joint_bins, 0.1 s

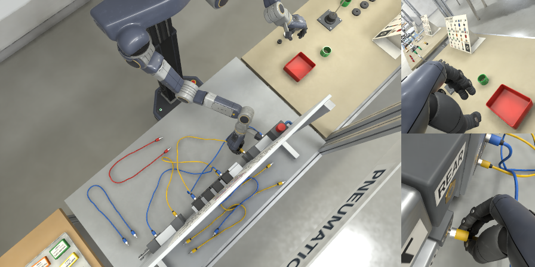R joints -26 44 4 48 -36 -86 124, 618 -91 906, 38 15 -91, -2 -98 -17, 0, tips 7 42 122, 25 56 125, 7 47 122, -10 42 56, -22 42 51. L joints 88 98 -100 121 42 -82 106, 405 458 1113, 17 14 -97, -44 -87 -21, 27, tips 15 -26 125, 23 -68 126, 6 -68 125, -10 -40 66, -21 -39 59. Torso joints 692. Base. Camera 641 -396 2173, -17 16 -97, 68 74 0

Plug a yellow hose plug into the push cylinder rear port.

128 128 128 128 128 128 128 0 128 128 128 128 128 128 128 128 128 128 128 128 128 128 128 128 128 128 128 128 128 128 72 128 128 128 128 128 128 128 128 128 128 128 128 128 128 128 128 128 128 128
